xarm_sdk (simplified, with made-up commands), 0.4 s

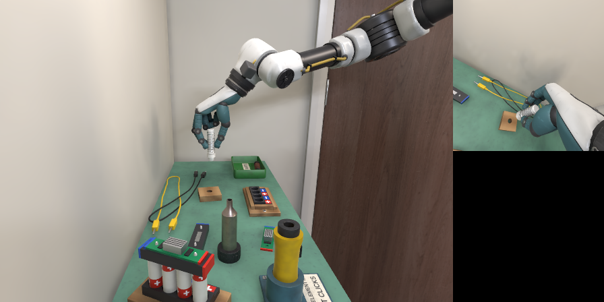R 395 -651 948, 0 0 -100, 78 -62 0, 11, tips 15 34 123, 23 60 125, 6 59 124, -9 40 58, -21 40 53. Base. Camera 707 -95 1103, -52 -81 -27, -84 54 1
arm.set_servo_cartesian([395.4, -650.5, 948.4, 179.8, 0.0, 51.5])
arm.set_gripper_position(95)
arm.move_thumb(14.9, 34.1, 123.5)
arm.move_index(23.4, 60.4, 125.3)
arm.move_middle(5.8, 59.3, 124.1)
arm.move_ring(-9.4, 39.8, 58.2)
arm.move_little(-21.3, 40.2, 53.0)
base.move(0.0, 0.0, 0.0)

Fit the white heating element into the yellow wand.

arm.set_servo_cartesian([417.8, -544.0, 988.7, 180.0, -0.1, 54.5])
arm.set_gripper_position(0)
arm.move_thumb(17.8, 59.2, 112.4)
arm.move_index(21.3, 45.4, 119.2)
arm.move_middle(5.8, 49.2, 119.1)
arm.move_ring(-10.0, 42.4, 56.3)
arm.move_little(-21.4, 41.6, 51.0)
base.move(0.0, -0.1, 0.0)
